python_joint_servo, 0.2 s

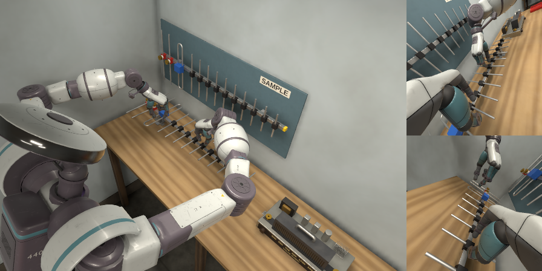R joints 100 9 -82 63 100 -59 -44, 798 195 125, 1 0 -100, -1 100 0, 12, tips 22 35 153, 23 81 155, 9 54 92. L joints 78 74 -54 100 93 -57 -21, 700 441 196, 1 1 -100, -77 64 0, 19, tips 21 -31 153, 23 -85 155, 9 -54 93. Torso joints 474. Base. Camera 10 -599 1211, 51 52 -68, 74 -68 4
right.servo_j([1.739, 0.164, -1.439, 1.105, 1.746, -1.038, -0.776])
right.gripper.move(0.012)
right.move_thumb(0.022, 0.035, 0.153)
right.move_index(0.023, 0.081, 0.155)
right.move_middle(0.009, 0.054, 0.092)
left.servo_j([1.355, 1.299, -0.943, 1.741, 1.630, -0.997, -0.373])
left.gripper.move(0.019)
left.move_thumb(0.021, -0.031, 0.153)
left.move_index(0.023, -0.085, 0.155)
left.move_middle(0.009, -0.054, 0.093)
torso.move(0.474)
base.move(0.000, 0.000, 0.000)

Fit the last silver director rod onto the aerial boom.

right.gripper.move(0.006)
right.move_thumb(0.021, 0.040, 0.153)
right.move_index(0.023, 0.076, 0.155)
right.move_middle(0.009, 0.054, 0.093)
left.move_index(0.022, -0.085, 0.155)
left.move_middle(0.009, -0.054, 0.092)
